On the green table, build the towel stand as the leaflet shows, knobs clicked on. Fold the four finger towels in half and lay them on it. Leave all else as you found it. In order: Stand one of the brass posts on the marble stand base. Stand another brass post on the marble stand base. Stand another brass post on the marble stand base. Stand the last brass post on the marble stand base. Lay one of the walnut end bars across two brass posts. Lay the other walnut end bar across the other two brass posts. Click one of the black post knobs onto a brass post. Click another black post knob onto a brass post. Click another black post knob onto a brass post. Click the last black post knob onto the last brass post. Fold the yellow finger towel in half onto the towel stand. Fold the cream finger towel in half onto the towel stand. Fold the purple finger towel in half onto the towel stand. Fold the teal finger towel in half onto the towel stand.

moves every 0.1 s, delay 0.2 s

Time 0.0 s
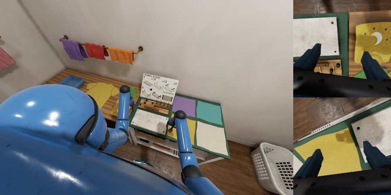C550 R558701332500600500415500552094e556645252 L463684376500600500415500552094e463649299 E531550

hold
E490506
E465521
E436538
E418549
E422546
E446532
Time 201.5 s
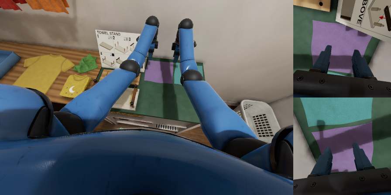C564 R557637401500600500486500401048e557596323 L511637408500600500514500599049e482592334 E508564

R500518499e500519500 L500517500e500520500
R500518499e500519500 L500518500e500520500
R500518500e500519500 L500519500e500520500
R499517500e500518501 L500517499e500520500
R499514500e500517501 L500513499e500518500
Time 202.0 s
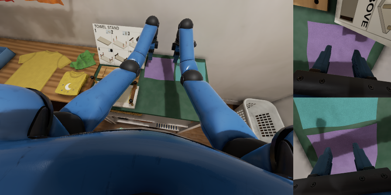C564 R557637401500600500486500401048e557596323 L511637408500600500514500599049e482591334 E508564

R500508500e500511501 L500508500e500512501
hold
hold
hold
hold
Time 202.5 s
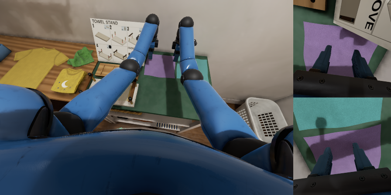C564 R557635401500600500486500401048e557595323 L511635408500600500514500599049e482591335 E508564

hold
R500503500 L500503500
R499505499 L500505500
R499509499 L499509500
R499512500 L499513500
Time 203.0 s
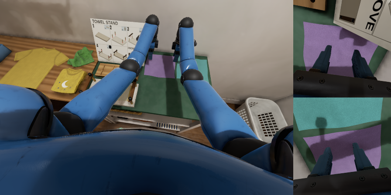C564 R557636401500600500486500401048e557596323 L511636408500600500514500599049e482591335 E508564

R499515500500501501500 L499515500
R499516500 L499515500
R499516500 L499516501
R499515500 L498516500
R499516500 L498516500
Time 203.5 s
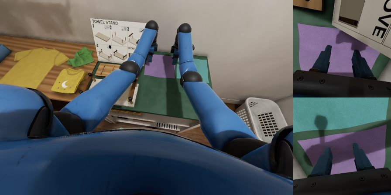C564 R557644401499600500485500401048e557598322 L510644408500600500514500599049e481593334 E508564

R499516500 L499516501
R499515500 L500515500
R499513500 L500513500
R500510499 L500510500
R500506500 L500505500
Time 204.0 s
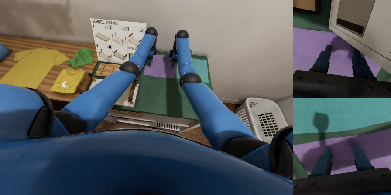C564 R556653401499600500485500401048e557600321 L510653408500600500514500599049e481594334 E508564

R500502500 L500502500
hold
hold
hold
R500500500 L500501499
R500501500 L500502499
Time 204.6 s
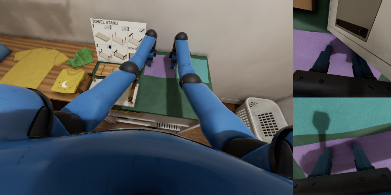C564 R556655401499600500485500401048e557600321 L510655408500600500514500599049e481593334 E508564

R500501500 L500503500
R500501499 L500503500
R500502500499500500500 L499504500
hold
R500502501
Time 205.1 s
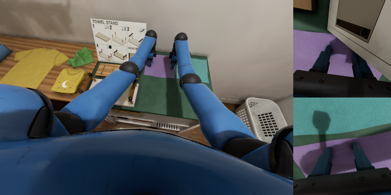C564 R556655402499600500485500401048e557599322 L510655409500600500514500599049e481593334 E508564

R500503500500500500503
R500503500500500500503
R500504500 L500504500
R500504500500500500495 L500504500500501500494
hold
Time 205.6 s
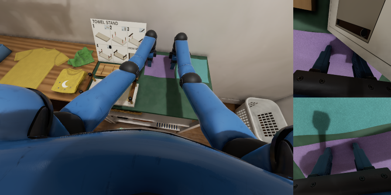C564 R556655402500600500485500401048e557599322 L510655409500600500514500599049e481593335 E508564

hold
L499505500
hold
R500503501
R500503501500500500492 L500504501500500500493
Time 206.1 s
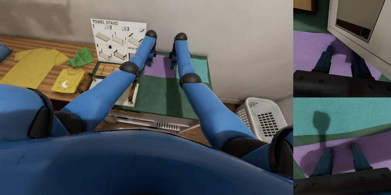C564 R556655402500600500485500401044e557600322 L510655409500600500515500599043e481594335 E508564

hold
R500504500
hold
R500504501499500500493 L499504500500500500492
hold
R500503500
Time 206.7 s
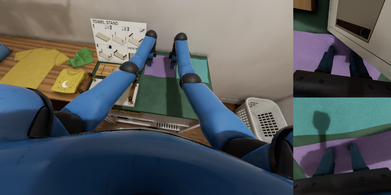C564 R556655402500600500485500401030e557599322 L510655409500600500515500599030e481594334 E508564

hold
R500504500500500501493 L500504501499499500492
hold
L500504500500500500500
hold
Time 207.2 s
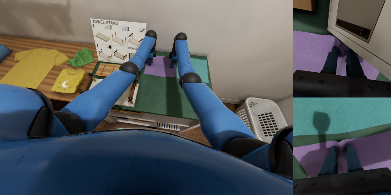C564 R556655402500600500485500401023e557600322 L510655409500600500514500599022e481593335 E508564

R500504500499500500492 L499505500500500500493
hold
R500503500500500500500 L499504500
hold
R500504500500500500494 L500504500499500500494
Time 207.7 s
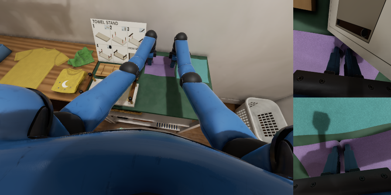C564 R556655402500600500485500401015e557599322 L510655409500600501515499599015e481594334 E508564

hold
L500504500500500500497
R500504500499500500497
R500504500499500500495 L499505500
R500503500
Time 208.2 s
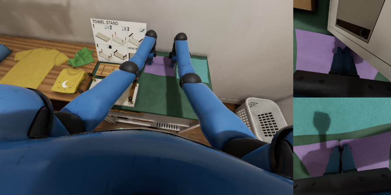C564 R556655402500600500485500401003e557599322 L510655409500600501515499599005e481594334 E508564

R500503500500500501500
L500504500
R500504500
hold
hold
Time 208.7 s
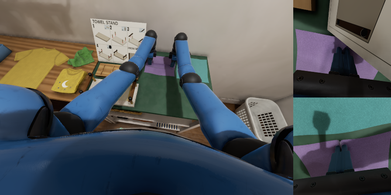C564 R556655402500600500485500401002e557600322 L510655409500600501515499599005e481593334 E508564

hold
hold
R500503500
hold
hold
R500504500
hold
hold
hold
hold
R500503500
hold
hold
R500504500
hold
hold
hold
R500503500
hold
hold
R500504500
hold
hold
hold
hold
R500503500
hold
hold
R500504500
hold
hold
hold
hold
R500503500
hold
hold
R500504500
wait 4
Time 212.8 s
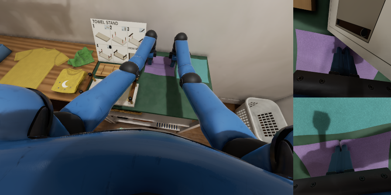C564 R556655402500600500485500401002e557600322 L510655409500600501515499599005e481593334 E508564

R500503500
hold
hold
R500504500
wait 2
R500503500 L500503500
R500499500e500495500 L499499500e500495500
R500492500e500489500 L499493500e500489500
R500485500e500483500 L500485500500500500495e500483500
R500479499e500480500 L500479499e500481500
R500474499e500479500 L500474499e500480500
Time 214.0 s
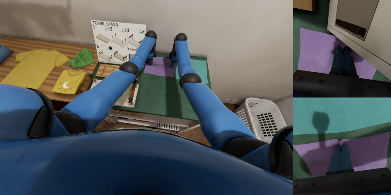C564 R556656401499600499485499401002e557600321 L510657408500600500515500599003e481594333 E508564

R500473499e500480500 L500474499e500481500
R500478500e500480500 L500478500e500481500
R500482500e500480500 L500482500e500480500
R500480500e500480500 L500480500e500480500
R500480500e500480500 L499480500e500480500
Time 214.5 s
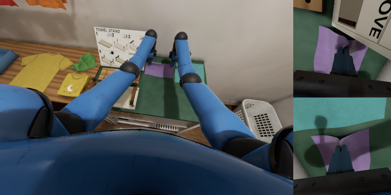C564 R556655401499600500485500401002e557601321 L510655408500600500515500599002e481595334 E508564

R500480499e500480500 L499480499e500480500
R500479499e500479500 L500479499e500479500
R501479500e500479500 L500479500e500479500
R501480500e500480500 L500479500e500480500
R500480500e500480500 L500480500e500480500
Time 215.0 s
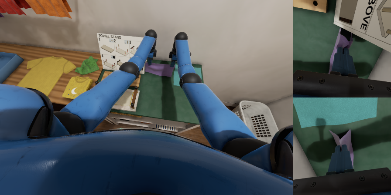C564 R556654401499600500485500401002e557599322 L510655408500600500515500599002e481594334 E508564

R500481499e500480500 L500481500e500480500
R500480499e500480500 L499480500e500480500
R500480500e500480500 L499480499e500480500
R500480500e500480500 L500481499e500480500
R500480499e500480500 L500481500e500480500
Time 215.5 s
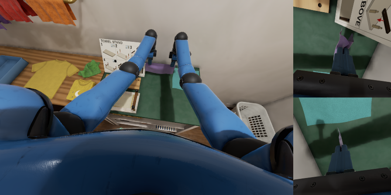C564 R556655401499600500485500401002e557600322 L510655408500600500515500599002e481594334 E508564

R500482499e500480500 L500482500e500480500
R500487500e500481500 L500486499e500480500
R500493500e500488500 L500492499e500488500
hold
hold
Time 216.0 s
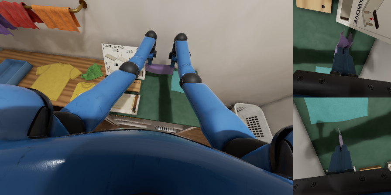C564 R556657401499600500485500401002e557600322 L510657408500600500515500599002e481594334 E508564

hold
hold
hold
R500498499
hold
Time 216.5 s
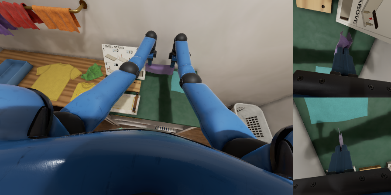C564 R556657401499600500485500401002e557600321 L510657408500600500515500599002e481594334 E508564

hold
hold
hold
R500498497501500499500 L499498498501500500500
R499496494503500499500 L499496494503500500500
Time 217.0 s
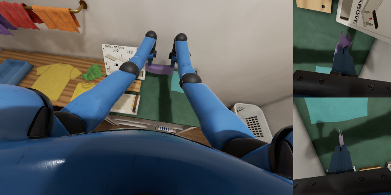C564 R556656401499600500485500401002e557600321 L510657408500600500515500599002e481594334 E508564

R498493489505500499500 L498493488505500499500
R497490483507500499500 L497490482506500499500
R496488477509500498500 L497488477508500499500
R496487474510500498500 L496487474510500499500
R494488472510500498500 L494488472511500499500
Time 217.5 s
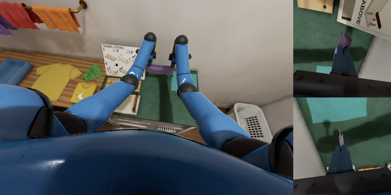C564 R555652394502599511485511402002e556616310 L509652401502599511514489598002e478613323 E508564

R492489472510499498500 L492489471511500499500
R489491472509500498500 L489491471509500499500
R486493472508500499500 L487493472508500499500
R484495472508500499500 L484495473508500499500
R483497472508500499500 L483497472507500499500
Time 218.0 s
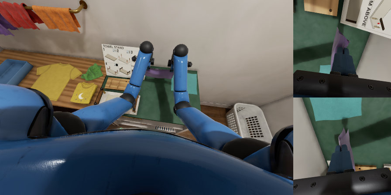C564 R550646379505595530486530406002e553632293 L503647386504595530514469594002e473631305 E508564

R483497472507500499500 L483497472507500499500
R483497472507500498500 L483497472508500499500
R483497473508500499500 L483497473508500499500
R483497473508500499500 L483497473507500499500
R485497476506500499500 L485497476506500500500
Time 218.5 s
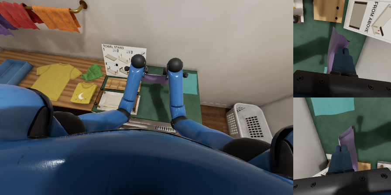C564 R540645363507589544487545412002e550642276 L494645370507589544513455588002e465642287 E508564

R488497481505500499500 L488497481506500500500
R492498488 L492498488504500499500
R495500493502500500500 L495500493502500500500
R498500497 L498500497
hold
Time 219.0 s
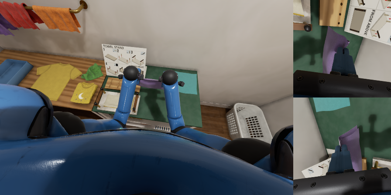C564 R534643354508585552487553416002e549645266 L488644361508585552513447584002e459647275 E508564

L500500500
hold
hold
B500501500
B499506500
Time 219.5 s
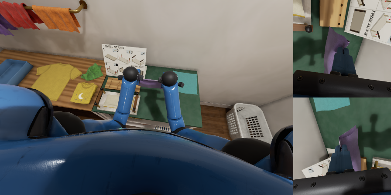C564 R534643353508585552487553416002e549645265 L488644360507585552513447584002e459647275 E508564

B497515500
B495524500
B493531500
R495499499 B492537501
B491542501
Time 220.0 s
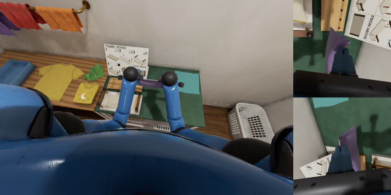C564 R534643353508585552487553416002e551645265 L488644360507585552513447584002e461647275 E508564

B491546500
B490549500
B490550501
B490549501
B490547500
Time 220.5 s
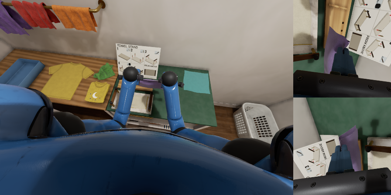C564 R534644353508585552487553416002e549645265 L488644360507585552513447584002e459647275 E508564

B491544500
B492539501
B493532501
B495525500
B497518500
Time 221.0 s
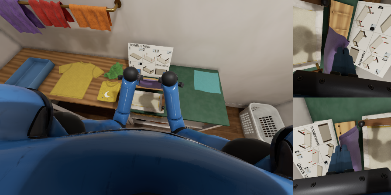C564 R534643353508585552488553416002e550645265 L488644360508585552513447584002e460647275 E508564

B498509500
hold
hold
hold
R500501500 L500500500
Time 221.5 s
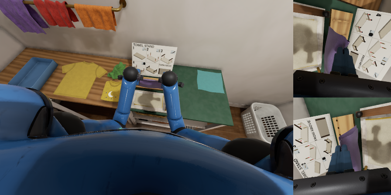C564 R534643353508585552487553416002e549645265 L488644360507585552513447584002e459647275 E508564

R498504501 L498504501
R499509501499500500500 L499510502499500500500
R501516502497500501500 L501516503498500500500
R502522504497500501500 L502521503497500500500
R502525504497500501500 L502524503496500501500
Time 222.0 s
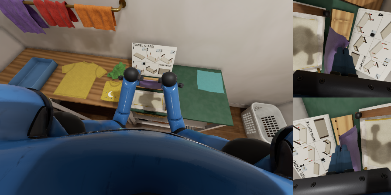C564 R535648354507586550487551415002e550646264 L488648361507586551513449585002e459647274 E508564

R501525502496500501500 L501524503496500501500
R500524501496500500500 L500524501496500500500
R499523500496500500500 L499523500496500500500
R499518500497500501500 L499519499497500501500
R500512500498500501500 L500513499
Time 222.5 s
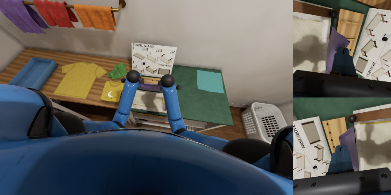C564 R535662355507590544487544411002e551646262 L488662362506590544513456589002e458647272 E508564

R501506499 L501506500499500500500
hold
hold
hold
hold
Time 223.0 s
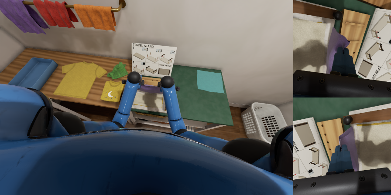C564 R535665355506591542486543411002e551647261 L488665362506591542514458590002e457647272 E508564

hold
R499499500 L500499500
hold
L499499500
hold
hold
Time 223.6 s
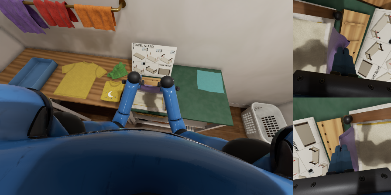C564 R534665355506591542486543411002e551647261 L488665362506591542514458590002e457647272 E508564

hold
hold
hold
hold
R500501500 L500501499
R499502499 L500503498501500500500
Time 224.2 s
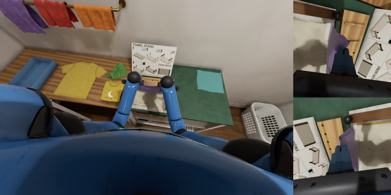C564 R534665355506591542486543411002e551647261 L488665362506591542514458590002e457647272 E508564

R499505497501500499500 L499505497
R499507496 L498507496502501500500
R498509494502500500500 L498509494503501499500
R497511493504500499500 L498511492504500499500
R498511490505500499500 L498512490505500499500
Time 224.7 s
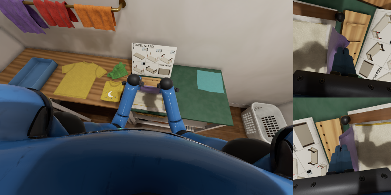C564 R534669353507589545487545412002e552647258 L488669360507589545514454588002e455648267 E508564

R498511488505500499500 L498512488506500499500
R498512487506500499500 L498511487506500499500
R499512487506500499500 L498511487506500499500
R498512487506500499500 L498512487506500499500
R498512487506500499500 L498512488506500499500
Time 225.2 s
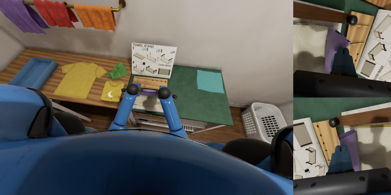C564 R533675347509584553487553416002e556649245 L486675354508584553513446583002e450649253 E508564

R498512487506500500500 L498512487506500499500
R498511487506500500500 L498511487506500499500
R498511487506500499500 L498511487506500499500
R499511487506500499500 L498511486506500499500
R499511486506500499500 L498511486506500499500
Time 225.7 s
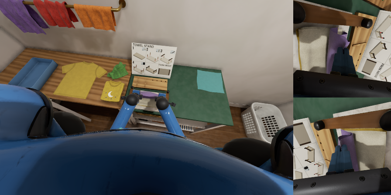C564 R531682340510578562488563423002e561649233 L485682347510577563512437576002e443647240 E508564

R498511486506500499500 L498511486506500499500
R498510486506500499500 L498511486506500499500
R498510486506500499500 L498510486506500499500
R498510487505500499500 L498510487505500500500
R498509488504500500500 L498509489504500499500
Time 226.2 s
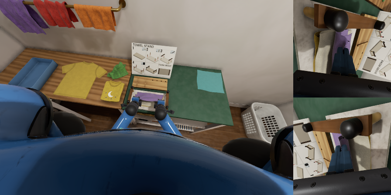C564 R530688332511570571490572431002e568647224 L484688339511569571511428569002e434644230 E508564

R499507490504499500500 L498507491504500499500
R499505493503500500500 L499506492503501500500
R499503495502500500500 L500503495502500500500
R500502497 L500502497
L499501499501500500500
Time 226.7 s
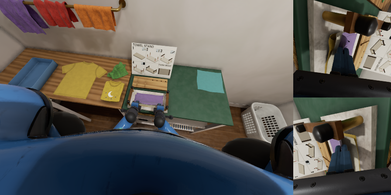C564 R530691328511565575490576436002e573646221 L484691334512565575510424564002e429642227 E508564

R500501500
hold
hold
R500499500500500499511 L500500500500500500511
hold
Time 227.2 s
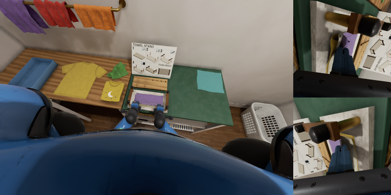C564 R530692327511565575490576436002e573646221 L483692334512564576510423563002e429642227 E508564

hold
hold
hold
hold
hold
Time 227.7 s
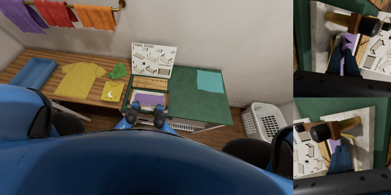C564 R530692327512565575491576436002e573646221 L483692334512564576510423563013e429642227 E508564

hold
hold
hold
R500499498 L500498498499500500500
R500497495499500501503 L500496495498500500503
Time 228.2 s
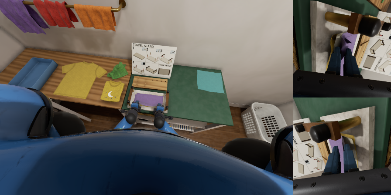C564 R530692327512565575491576436013e573646221 L483692334512564576510423563013e429642227 E508564

R499495491497501501500 L499494492497500500500
R498492488496501501506 L498492489495499501506
R497489488494500502500 L498489488493499501500
R498487489492500502504 L499487489492500501510
R499487490490500501500 L499486490490500502500
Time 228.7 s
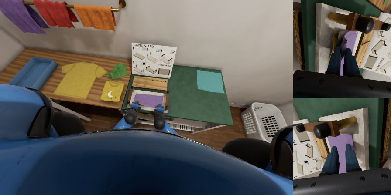C564 R529688322511570571489572431019e575645220 L483688329511570571510429569019e427641226 E508564

R499486492490500501506 L499485492490500502506
R499484496491500501500 L500484495491500501500
R500482498493500501507 L500482498492500501507
R501481500494500501500 L500481501494500501500
R500480502494500501507 L500480502495500501507
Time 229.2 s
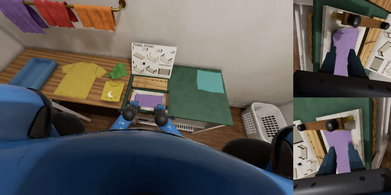C564 R529679318509581558487559420036e572646222 L482679326509581557512442580036e430642228 E508564

R500479503494500501500 L500479503494500501500
R500480503495500501505 L501480503494500501505
R501482503495500500500 L501482503495500501500
R501485502496500500500 L500485502496500501500
R500489501497500501500 L500490501
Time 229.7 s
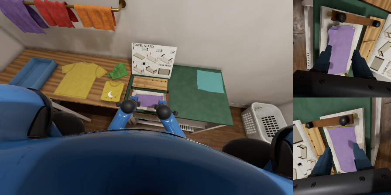C564 R529668320507587549487550414048e565648229 L483668327508587549513451586048e438646236 E508564

R500493501 L500493501498500500500
hold
R500499500500500500503 L500499500500500500503
hold
hold
